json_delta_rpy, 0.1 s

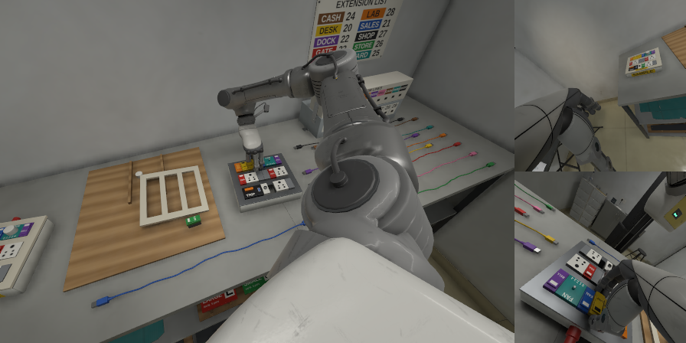R 478 -544 62, 1 0 -100, -80 61 -1, 40, tips 14 22 134, 26 78 135, 7 78 135, -11 47 60. L 406 562 310, 0 0 -100, -100 0 0, 104, tips 9 10 133, 25 -112 135, 6 -113 135, -11 -113 131. Base. Head -52 46. Camera 102 -64 643, 42 -55 -72, -79 -61 0

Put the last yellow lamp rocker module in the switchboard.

{"right": {"position": {"x": 0.7, "y": -0.9, "z": 1.9}, "grip": 0.26, "thumb": {"thumb_x": -1.0, "thumb_y": -7.1, "thumb_z": 1.0}, "index": {"index_x": 0.0, "index_y": 4.1, "index_z": 1.1}, "middle": {"middle_x": -0.2, "middle_y": 4.1, "middle_z": 1.0}}}
